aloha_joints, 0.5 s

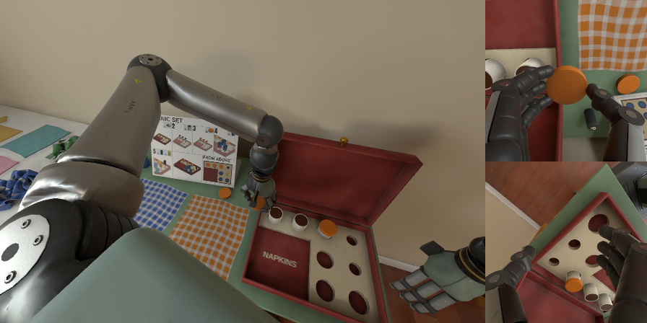R joints 122 55 -128 129 -70 6 7, 418 -276 170, 2 0 -100, -89 46 -1, 85, tips 0 -52 145, 23 50 147, 0 50 147, -23 50 147. L joints 105 37 -114 121 -71 2 89, 438 171 127, 0 1 -100, -14 99 1, 52, tips 0 36 145, 23 -25 147, 0 -34 147, -23 -25 147. Torso joints 774. Base. Head 32 46. Camera 123 42 682, 59 37 -72, 52 -85 0
[1.826, 0.653, -1.997, 2.106, -1.246, 0.038, 1.552, 0.41, 0.000, 0.036, 0.145, 0.023, -0.025, 0.147, 0.000, -0.034, 0.147, -0.023, -0.025, 0.147, 2.135, 0.957, -2.235, 2.246, -1.222, 0.113, 0.117, 0.67, 0.000, -0.052, 0.145, 0.023, 0.050, 0.147, 0.000, 0.050, 0.147, -0.023, 0.050, 0.147, 0.774, 0.000, 0.000, 0.000, 0.551, 0.799]

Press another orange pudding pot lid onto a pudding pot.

[1.786, 0.357, -1.942, 1.901, -1.234, 0.099, 1.659, 0.30, 0.000, 0.019, 0.142, 0.023, -0.015, 0.144, 0.000, -0.025, 0.145, -0.023, -0.016, 0.145, 2.135, 0.958, -2.235, 2.248, -1.221, 0.112, 0.119, 0.67, 0.000, -0.052, 0.145, 0.023, 0.051, 0.147, 0.000, 0.051, 0.147, -0.023, 0.051, 0.147, 0.774, 0.000, 0.000, 0.000, 0.548, 0.798]
